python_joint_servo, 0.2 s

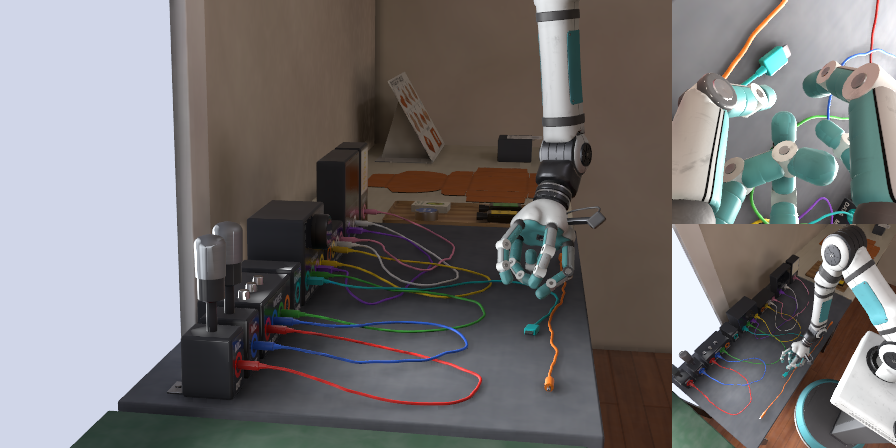R joints 14 53 132 -78 -41 63, 414 78 61, 22 61 -76, 97 -10 21, 30, tips 0 -24 146, 35 -11 146, 21 30 146, 5 -7 131, 20 7 93. Torso joints 813. Base. Camera 407 1730 519, 18 -96 -21, -98 -19 0
arm.servo_j([0.248, 0.930, 2.308, -1.356, -0.720, 1.100])
arm.gripper.move(0.030)
arm.move_thumb(0.000, -0.024, 0.146)
arm.move_index(0.035, -0.011, 0.146)
arm.move_middle(0.021, 0.030, 0.146)
arm.move_ring(0.005, -0.007, 0.131)
arm.move_little(0.020, 0.007, 0.093)
torso.move(0.813)
base.move(0.000, 0.000, 0.000)

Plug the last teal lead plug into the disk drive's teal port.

arm.servo_j([0.248, 0.934, 2.313, -1.432, -0.709, 1.097])
arm.move_little(0.020, 0.007, 0.094)
